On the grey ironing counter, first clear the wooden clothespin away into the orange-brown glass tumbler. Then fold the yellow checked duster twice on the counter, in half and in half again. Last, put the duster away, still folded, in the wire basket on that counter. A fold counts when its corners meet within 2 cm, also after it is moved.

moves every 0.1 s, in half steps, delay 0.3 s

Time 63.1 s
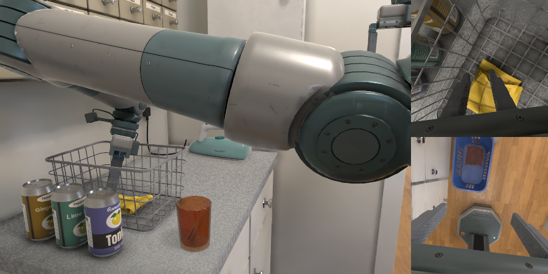C512 R619509434500600500593500464128e674456370 L436581426477595480471513595035e439488360

L498498507
L498498507500500500493
L498498507
L497500506500500500496
L499498504
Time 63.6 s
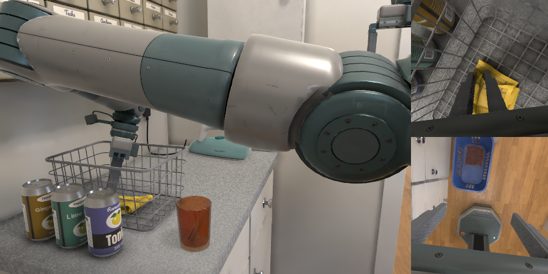C512 R619509434500600500593500464128e674456370 L436582428478595480471513595019e439490361

L500498503
hold
hold
hold
L500498497501500501495
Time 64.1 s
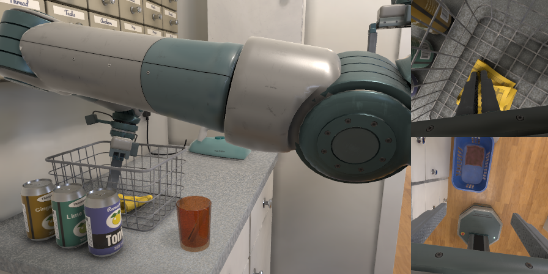C512 R619509434500600500593500464128e674456370 L435583429478595480471513595007e439492362

hold
hold
hold
hold
hold
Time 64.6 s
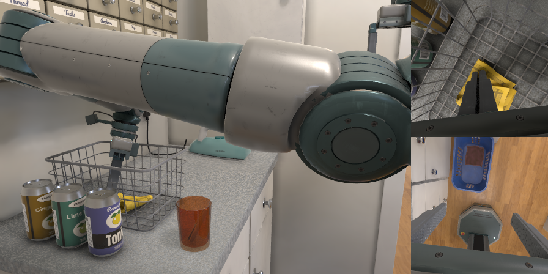C512 R619509434500600500593500464128e674456370 L435583430477595480471513595003e439492362

L499496499
L494494500
L492494500
L490494501
L490494501
L490494501
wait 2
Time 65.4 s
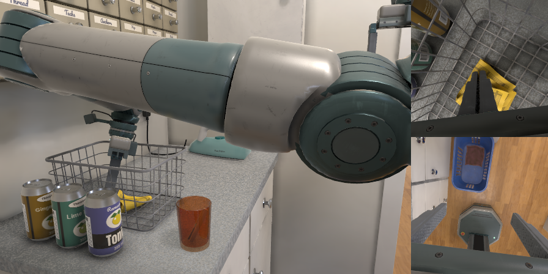C512 R619509434500600500593500464128e674456370 L434582430477595480471513595003e439492362

hold
hold
L503498494500500500518
L503498492500500500521
L504490487
L506478486
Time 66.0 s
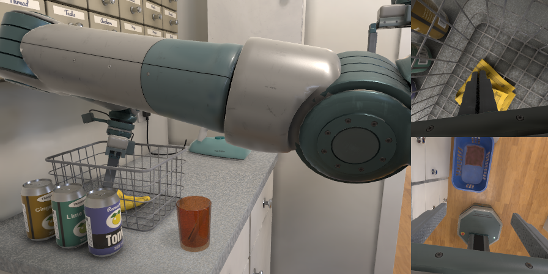C512 R619509434500600500593500464128e674456370 L432582431477595480471513595003e439493362

L507464487
L510454490
L513452493
L514454495
L510468496
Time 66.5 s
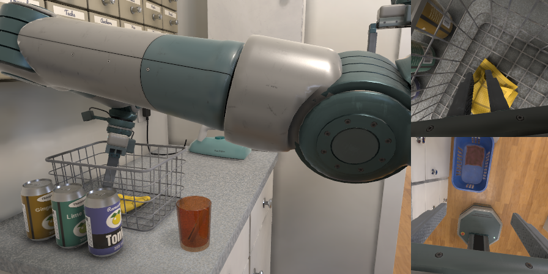C512 R619509434500600500593500464128e674456370 L433580429477595480471513595024e439490361

hold
L503492497
hold
hold
L519502488504478496494
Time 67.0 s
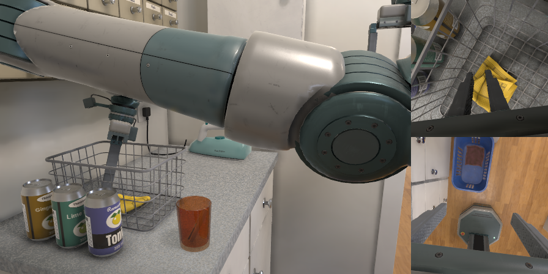C512 R619509434500600500593500464128e674456370 L435572428477595480471513595024e439487359

L539506477511456492486
L557510467517432486500
L566512462520422483491
L567514463520418483500
L563518467519422485500
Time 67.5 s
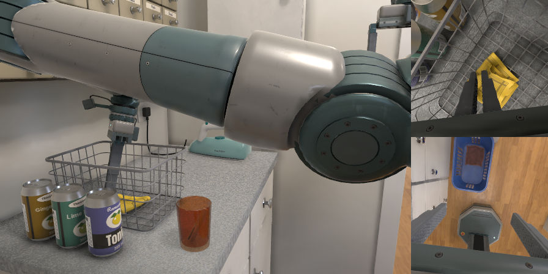C512 R619509434500600500593500464128e674456370 L439573427483597481457510590009e439486358

L541526479513442487500
L519532490509464492500
L499532499
L490526504
L487518504
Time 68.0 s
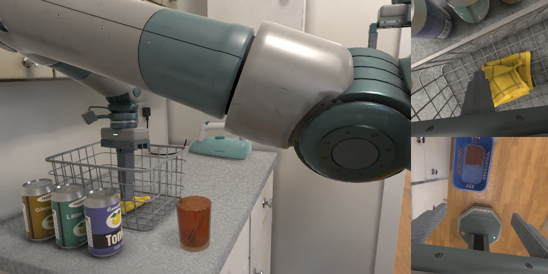C512 R619509434500600500593500464128e674456370 L451578420501599490418507556000e438479349

L487512504
L487508504
L487506504
L487506504
L489506503
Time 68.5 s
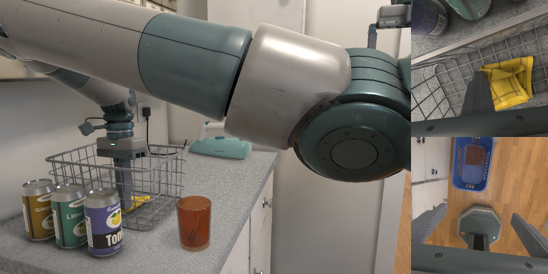C512 R619509434500600500593500464128e674456370 L448582422503600490416507554000e438481350

L491504503
hold
L500498497
hold
hold
